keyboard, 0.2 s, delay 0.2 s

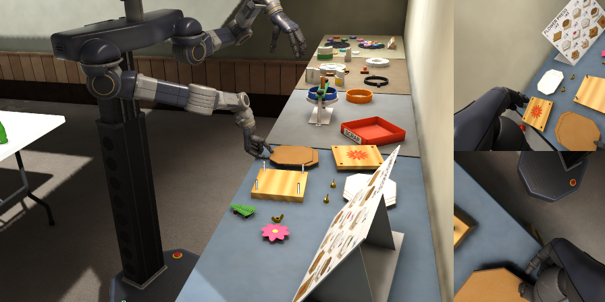R 126 783 1580, 83 53 -16, -53 84 10, 7, tips 15 31 124, 15 63 126, 6 44 74, -10 40 66, -21 39 59. L 191 392 1611, 0 100 0, -72 0 70, 96, tips 15 12 123, 21 -106 124, 4 -106 125, -13 -107 122, -28 -104 102. Base. Camera 1658, -2 44 90, 100 5 0

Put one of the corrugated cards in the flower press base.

R> d7 f1 s2 z2
